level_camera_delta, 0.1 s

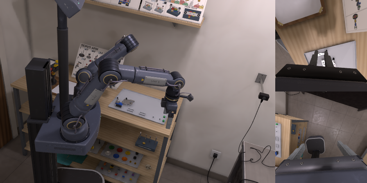R 248 776 1031, 0 100 0, 1 0 -100, 110. L -64 1013 1692, -1 100 0, 65 0 76, 20. Base. Camera 1136, 7 52 85, 99 -13 0

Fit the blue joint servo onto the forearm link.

R500500500500500500500 L527509460499482500500 B500500500
